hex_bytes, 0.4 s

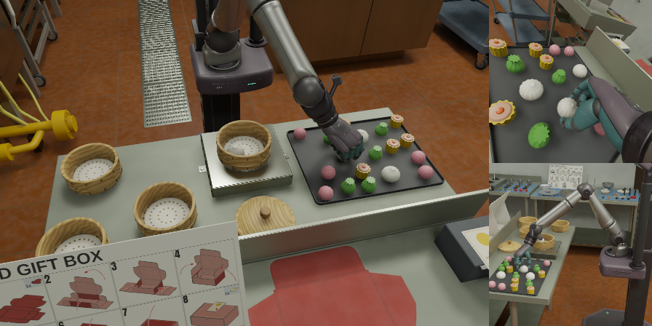R 290 750 759, 15 97 19, 80 0 -61, 28, tips 15 16 125, 15 75 126, 6 43 74, -10 40 66, -21 39 59. Base. Camera 775, 0 72 69, 100 0 0

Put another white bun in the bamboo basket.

8197E672D800800800DD08018227F480A7E67F88017FF7D08017FD7D87FD8017DA800800800
